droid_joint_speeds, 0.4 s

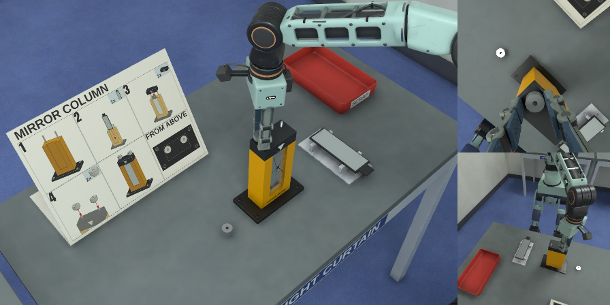R joints -3 50 27 59 -22 75 -29, 639 180 242, 1 0 -100, 84 -55 1, 33. Torso joints 359. Base. Camera 85 799 1128, 48 -45 -75, -69 -73 0

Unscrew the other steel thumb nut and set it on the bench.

[-0.21, -0.06, -0.44, 0.00, 0.34, -0.06, 1.93, 0.76, 0.000, 0.000, 0.000, 0.000]
